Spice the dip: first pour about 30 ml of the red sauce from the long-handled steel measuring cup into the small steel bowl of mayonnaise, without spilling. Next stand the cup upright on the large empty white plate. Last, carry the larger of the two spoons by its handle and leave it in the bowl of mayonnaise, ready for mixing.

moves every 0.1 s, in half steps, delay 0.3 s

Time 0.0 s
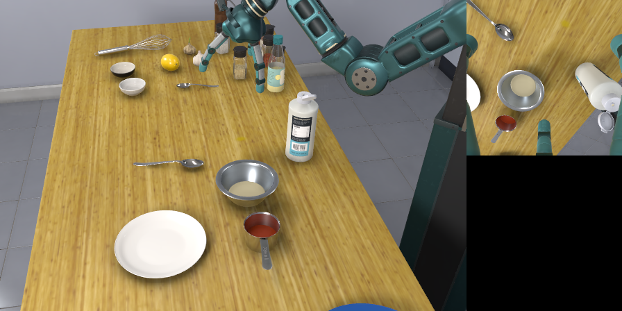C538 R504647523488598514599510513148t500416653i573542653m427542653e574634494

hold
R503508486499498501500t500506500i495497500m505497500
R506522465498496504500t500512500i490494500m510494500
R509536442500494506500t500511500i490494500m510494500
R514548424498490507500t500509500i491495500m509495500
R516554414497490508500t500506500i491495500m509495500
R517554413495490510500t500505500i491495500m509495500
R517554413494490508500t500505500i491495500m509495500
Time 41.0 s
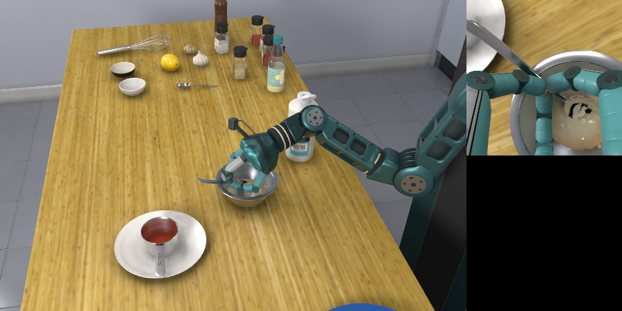C538 R497700479435575494556554563001t500494635i510506637m492505637e604688474

hold
hold
Rt500499500i497498497m503498497
Rt500494501i502501499m498501499
Rt500488502i506503500m493504500
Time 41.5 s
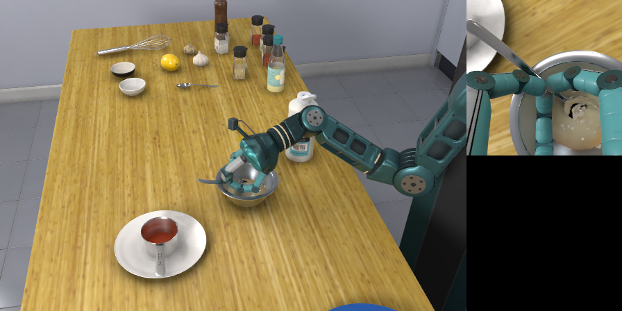C538 R497700479435576494556554563001t500494635i510506637m492505637e604688474

Rt500488502i507504500m491505500
Rt500491501m492505500
Rt500497500m496502500
hold
hold
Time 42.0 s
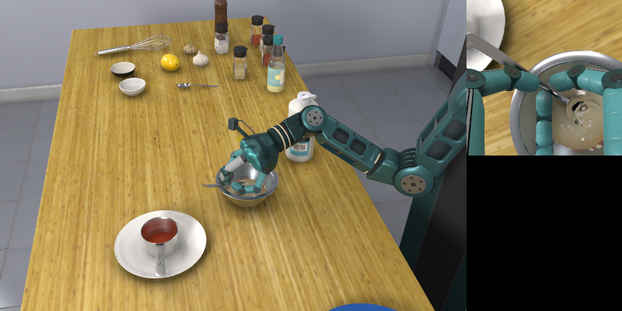C538 R497700479435576494556554563019t500482636i515509636m485509636e604688474

R506484500m501500500
R514458501
R521438502
R524428502
R525418501
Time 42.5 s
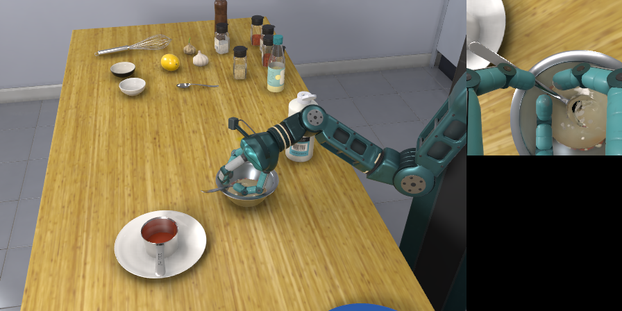C538 R498698479435576494556554563023t500480636i517510636m483510636e604688474

R527408497
R528404495
R530406497
R526422498501500499500
R518442499
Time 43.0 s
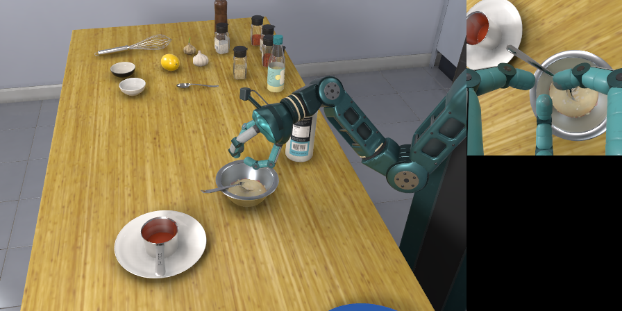C538 R505676479434575494556554563022t500480636i517510636m483510636e597686478

R510468499
R503488497
hold
hold
hold
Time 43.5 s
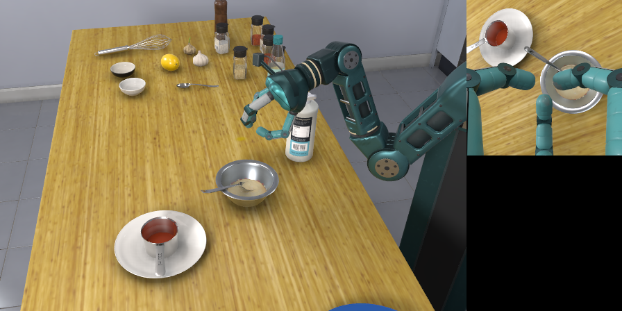C538 R510660479435576494556553563022t500480636i517510636m483510636e590682481

hold
hold
hold
hold
hold
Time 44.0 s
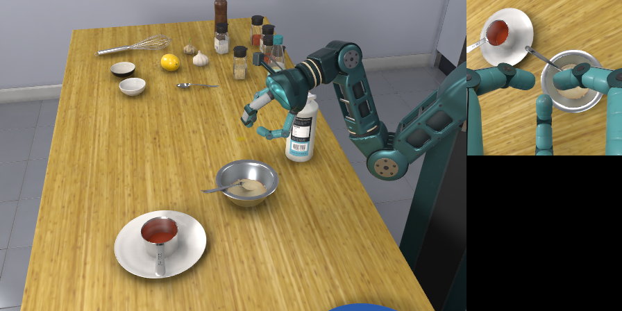C538 R510660479435576494556553563022t500480636i517510636m483510636e590682481

hold
hold
hold
hold
hold
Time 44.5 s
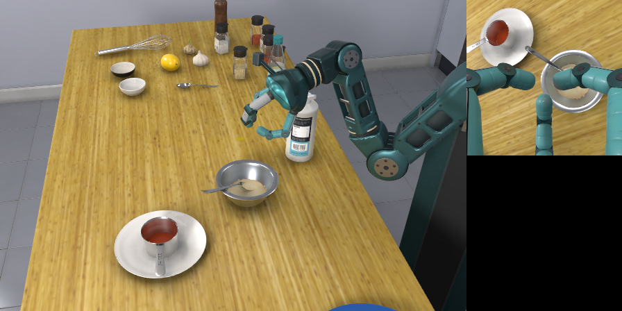C538 R510660479435576494556553563022t500480636i517510636m483510636e590682481

hold
hold
hold
hold
hold
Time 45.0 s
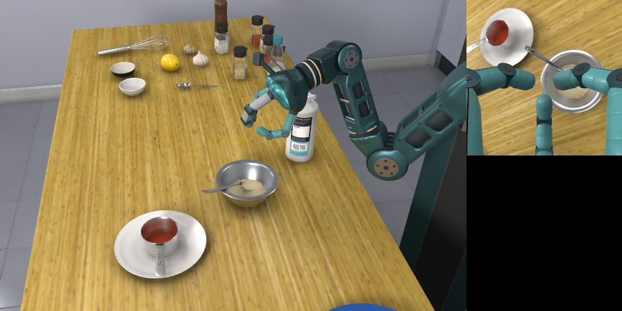C538 R510660479435576494556553563022t500480636i517510636m483510636e590682481

done
